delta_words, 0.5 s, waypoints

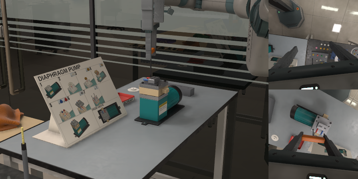R 75 352 1665, 0 100 0, -27 0 -96, 79. L 46 108 902, 0 100 0, -24 0 -97, 128. Base. Camera 640, 0 30 96, 100 0 0

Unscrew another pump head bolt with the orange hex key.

R right 0 cw 72 close 10 L right 0 tipaway 0 B500500500
